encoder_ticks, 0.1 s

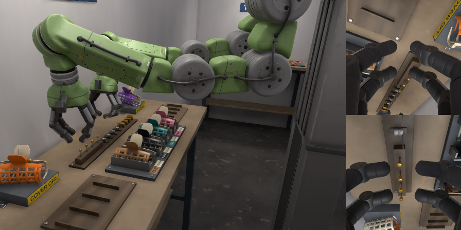R joints -22 28 38 36 151 119 -17, 594 63 965, 0 21 -98, -100 0 0, 26, tips 18 -21 130, 18 21 130, -18 21 130, -18 -21 130. L joints 20 2 71 39 127 153 -59, 528 317 1022, 1 -18 -98, 93 35 -6, 15, tips 19 15 146, 18 -16 147, -18 -16 147, -18 16 147. Torso joints 788. Base. Camera 127 899 1333, 23 -91 -35, -96 -26 4
1799,2365,2475,2455,3767,3401,1859,26,18,-21,130,18,21,130,-18,21,130,-18,-21,130,2277,2068,2855,2495,3491,3783,1379,15,19,15,146,18,-16,147,-18,-16,147,-18,16,147,788,0,0,2048

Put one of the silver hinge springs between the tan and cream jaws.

1804,2360,2437,2466,3806,3342,1879,26,18,-21,130,18,21,130,-18,21,130,-18,-21,130,2279,2063,2859,2495,3490,3785,1377,15,19,16,146,18,-16,147,-18,-16,147,-18,16,147,788,0,0,2048
